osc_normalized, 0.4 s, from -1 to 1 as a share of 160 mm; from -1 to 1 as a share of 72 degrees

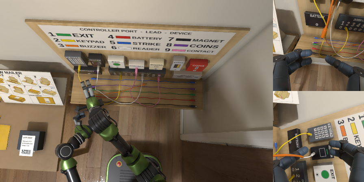R 625 240 328, 88 45 -14, 20 -10 97, 48, tips 0 -33 130, 12 32 131, -12 32 131. L 499 256 167, 85 4 -53, 5 -100 0, 30, tips 0 24 130, 12 -23 131, -12 -23 131. Base. Camera 394 -37 1268, 22 3 -98, 5 -100 -2

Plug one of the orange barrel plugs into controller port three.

[0.002, 0.000, -0.001, 0.000, 0.000, 0.000, 0.24, 0.000, 0.000, 0.000, 0.000, 0.000, 0.000, 0.000, 0.000, 0.000, 0.038, -0.007, 0.030, 0.014, 0.001, 0.000, 0.54, 0.000, 0.000, 0.000, 0.000, 0.007, 0.001, 0.000, 0.000, 0.000, 0.000, 0.000, 0.000]
